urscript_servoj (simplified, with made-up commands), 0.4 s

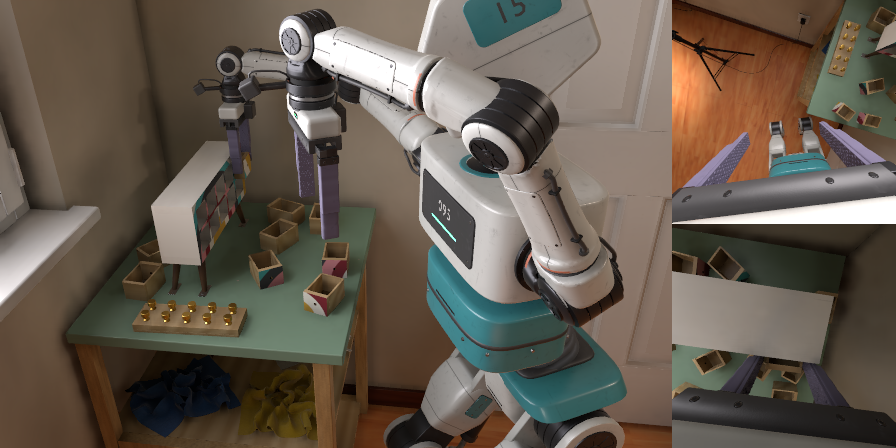R joints -39 109 40 56 103 -98 4, 404 -654 955, 0 0 -100, -42 -91 0, 70. L joints 152 9 -115 75 -29 99 -123, 371 28 1162, 0 0 -100, 0 -100 0, 128. Torso joints 265. Base. Camera 568 879 1630, -22 -84 -49, -96 27 -4
right: servoj([-0.6753, 1.9081, 0.6904, 0.9734, 1.7977, -1.7030, 0.0705])
right: rq_move(115)
left: servoj([2.6491, 0.1497, -1.9986, 1.3067, -0.5122, 1.7236, -2.1438])
left: rq_move(0)
set_torso([0.265])
set_base([0.000, 0.000, 0.0000])

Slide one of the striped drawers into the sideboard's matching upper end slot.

right: servoj([-0.3865, 1.6651, 0.6891, 1.3710, 1.5684, -1.7849, 0.2839])
left: servoj([2.6483, 0.1504, -1.9990, 1.3066, -0.5125, 1.7236, -2.1445])
